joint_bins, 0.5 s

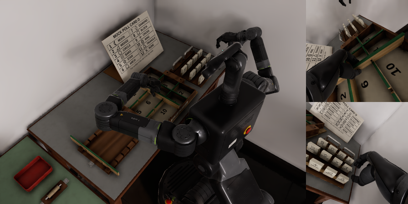R joints 1 52 45 106 74 -83 -21, 402 -525 159, 24 5 -97, 95 19 25, 30, tips 15 24 124, 24 70 125, 6 69 125, -10 40 66, -22 39 60. L joints 92 30 -100 99 97 -42 -16, 449 -12 63, -2 -3 -100, -18 98 -2, 1, tips 14 -38 125, 23 -55 125, 6 -55 125, -10 -43 56, -22 -42 51. Torso joints 251. Base. Camera -261 634 1150, 48 -42 -77, -66 -75 1

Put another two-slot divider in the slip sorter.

128 128 128 128 128 128 128 80 128 128 128 128 128 128 128 128 128 128 128 128 128 128 128 125 127 125 127 124 131 128 0 127 128 128 128 128 128 128 128 128 128 128 128 128 128 128 128 128 128 128
